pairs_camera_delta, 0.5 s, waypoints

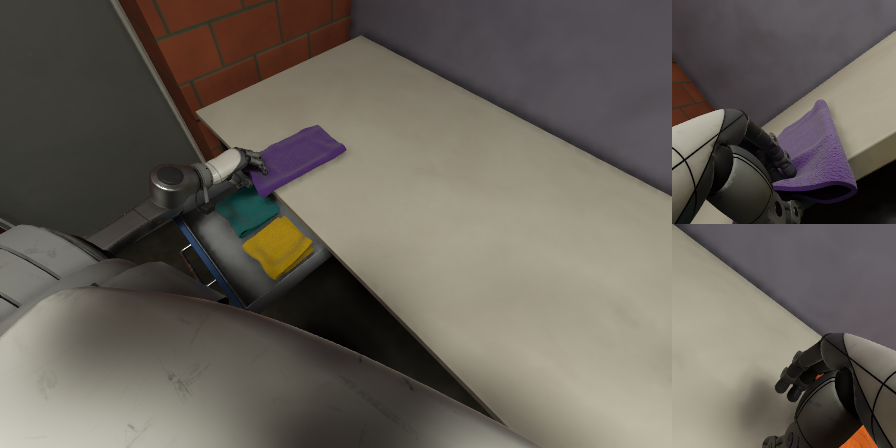R 671 249 349, 0 53 84, 76 -55 35, 46, tips 14 20 134, 25 82 135, 6 82 135, -11 82 131. L -222 -135 794, 35 14 93, -58 81 10, 23, tips 15 -30 134, 25 -70 136, 7 -70 135, -11 -69 132. Base. Head 25 58. Camera 1431, 0 -53 -85

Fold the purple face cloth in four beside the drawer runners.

R: position x=+0 y=-1 z=+0 grip=-1 thumb thumb_x=+0 thumb_y=+1 thumb_z=+0 index index_x=+0 index_y=+0 index_z=+0 middle middle_x=+0 middle_y=+0 middle_z=+0 ring ring_x=+0 ring_y=+0 ring_z=+0 | L: position x=+2 y=-6 z=-5 rotation rx=-8.0 ry=-5.5 rz=+6.0 grip=-15 thumb thumb_x=+2 thumb_y=-8 thumb_z=+0 index index_x=+0 index_y=+8 index_z=-1 middle middle_x=+0 middle_y=+8 middle_z=+0 ring ring_x=+0 ring_y=+7 ring_z=+0 | base forward=+0 left=+0 turn_left=+0.0 | head pan=-0.1 tilt=+0.0
